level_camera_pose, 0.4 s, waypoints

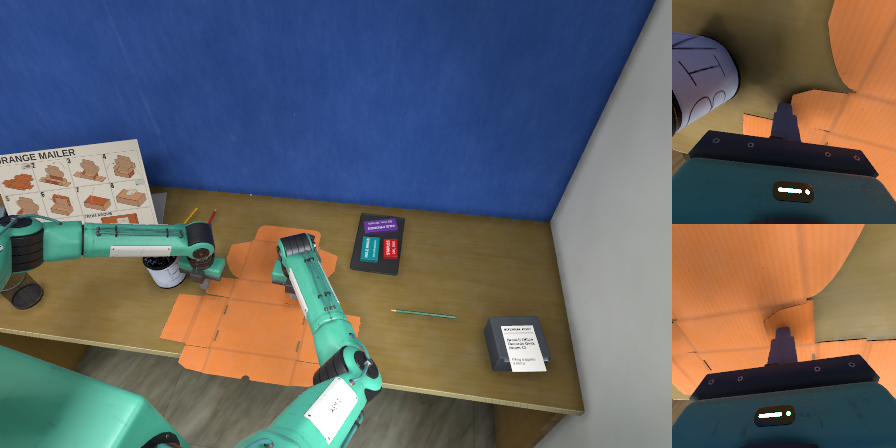R -155 1073 677, -12 99 3, 98 12 -17, 0. L -410 1073 716, -19 98 4, 97 19 -17, 0. Base. Camera 1094, -3 76 65, 100 4 0
R461768419488599503598512483000 L398768429481598504597519483000 B500500500

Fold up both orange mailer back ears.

R461770419487599503598513483000 L402759428507600499598493482000
